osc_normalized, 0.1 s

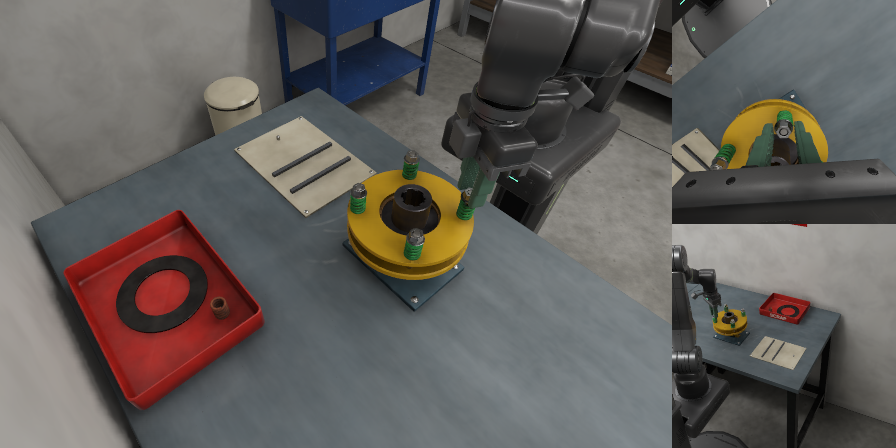R 439 111 170, 0 0 -100, 47 88 0, 25. Base. Camera 843 299 581, -41 -49 -77, -76 65 -1

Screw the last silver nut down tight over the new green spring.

[0.000, 0.000, 0.000, -0.001, 0.001, 0.176, 0.85, 0.000, 0.000, 0.000]
